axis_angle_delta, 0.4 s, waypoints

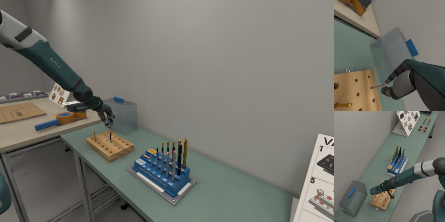R 599 -2 102, 15 -23 -96, 95 30 7, 4, tips 15 33 124, 16 60 125, 7 44 74. Base. Camera 15 -613 460, 85 40 -33, 44 -90 2

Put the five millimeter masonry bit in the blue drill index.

position: 0.0 0.3 -2.2; rotation: 0.40 -0.70 -0.59 0.2; gripper: 0.4; thumb: 0.0 0.0 0.0; index: 0.0 0.0 0.0; middle: 0.0 0.0 0.0
base: 0.0 0.0 0.0
